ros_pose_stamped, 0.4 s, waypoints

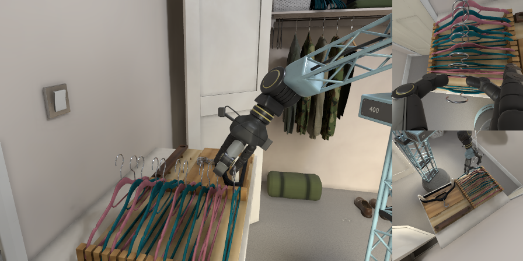R 716 -8 205, 58 -6 -81, -47 -84 -27, 35, tips 0 -31 158, 30 110 169, 0 28 160, -30 109 169. Base. Camera 948 653 541, -23 -93 -30, -97 25 -1
pose: {position: {x: 0.7159, y: -0.0082, z: 0.2053}, orientation: {x: -0.912, y: 0.274, z: -0.301, w: 0.057}}
gripper: {position: 0.0353}
thumb: {thumb_x: 0.0000, thumb_y: -0.0311, thumb_z: 0.1583}
index: {index_x: 0.0303, index_y: 0.1100, index_z: 0.1690}
middle: {middle_x: 0.0000, middle_y: 0.0275, middle_z: 0.1603}
ring: {ring_x: -0.0303, ring_y: 0.1093, ring_z: 0.1692}
base: {forward: 0.0000, left: 0.0000, turn_left: 0.000}

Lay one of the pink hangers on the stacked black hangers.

pose: {position: {x: 0.7160, y: -0.0080, z: 0.2141}, orientation: {x: -0.912, y: 0.274, z: -0.301, w: 0.056}}
gripper: {position: 0.0207}
thumb: {thumb_x: 0.0000, thumb_y: -0.0247, thumb_z: 0.1553}
index: {index_x: 0.0303, index_y: 0.1082, index_z: 0.1701}
middle: {middle_x: 0.0000, middle_y: 0.0170, middle_z: 0.1554}
ring: {ring_x: -0.0303, ring_y: 0.1030, ring_z: 0.1727}
